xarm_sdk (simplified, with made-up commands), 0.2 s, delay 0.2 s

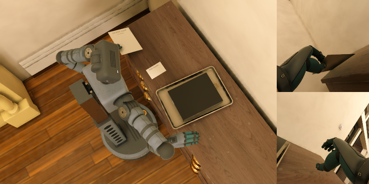R 276 -419 139, 73 -30 -62, 57 -23 79, 62, tips 14 9 124, 21 85 125, 4 86 126, -12 86 121, -27 87 110. L 218 298 72, 78 45 -44, -38 -22 -90, 0, tips 15 -41 123, 23 -52 125, 6 -54 124, -10 -41 57, -22 -41 52. Camera 24 -700 1963, 7 34 -94, 85 -51 -12
right.set_servo_cartesian([276.4, -419.1, 138.6, 128.0, 0.2, 68.0])
right.set_gripper_position(548)
right.move_thumb(14.5, 8.7, 124.3)
right.move_index(21.2, 85.2, 124.9)
right.move_middle(4.5, 86.0, 125.6)
right.move_ring(-12.1, 85.9, 121.2)
right.move_little(-27.3, 86.5, 110.0)
left.set_servo_cartesian([218.0, 297.6, 72.4, -115.9, -0.1, -60.0])
left.set_gripper_position(0)
left.move_thumb(15.1, -41.1, 123.0)
left.move_index(23.5, -52.3, 125.0)
left.move_middle(6.2, -53.6, 124.2)
left.move_ring(-9.5, -41.0, 57.0)
left.move_little(-21.7, -40.9, 51.6)

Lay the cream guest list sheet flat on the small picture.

right.set_servo_cartesian([276.4, -418.9, 138.7, 128.0, 0.2, 68.0])
right.set_gripper_position(549)
right.move_thumb(14.6, 8.4, 124.3)
right.move_index(21.3, 85.0, 124.9)
right.move_ring(-12.1, 86.0, 121.3)
right.move_little(-28.1, 89.7, 108.4)
left.set_servo_cartesian([238.5, 289.1, 143.5, -110.6, 0.1, -63.1])
left.move_thumb(16.5, -50.4, 120.0)
left.move_index(21.6, -46.7, 123.0)
left.move_middle(5.3, -48.6, 122.2)
left.move_ring(-10.2, -43.5, 55.5)
left.move_little(-21.5, -41.5, 51.0)
